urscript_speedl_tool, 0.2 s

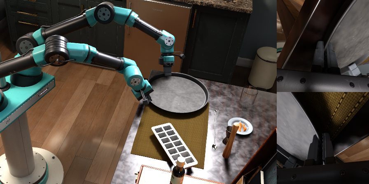R 140 1210 1442, 47 86 19, -79 51 -34, 5. L 257 1209 1672, 10 86 -50, 21 -51 -83, 3. Camera 1230, 5 63 78, 100 -7 0

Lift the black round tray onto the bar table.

speedl(in_tool([0.002, -0.016, 0.004, 0.00, 0.02, 0.03]), a=5) # right
rq_move(213) # right
speedl(in_tool([-0.001, 0.016, 0.000, -0.02, 0.04, -0.01]), a=5) # left
rq_move(212) # left
